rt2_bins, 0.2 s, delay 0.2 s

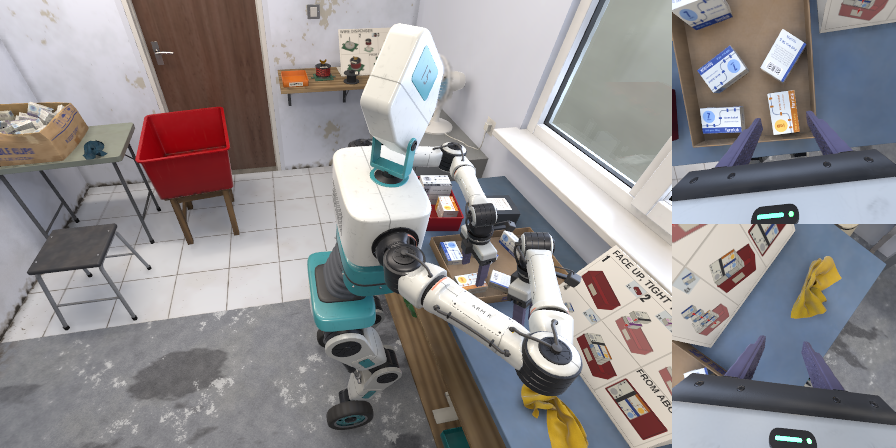R 404 -305 136, 14 -27 -95, -88 -48 0, 68. L 374 -75 91, 19 1 -98, 5 -100 0, 82. Base. Camera -185 -707 955, 12 72 -68, 99 -15 1

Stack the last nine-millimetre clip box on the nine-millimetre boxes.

0 128 128 128 128 128 128 119 129 128 123 128 128 128 91 128 128 128
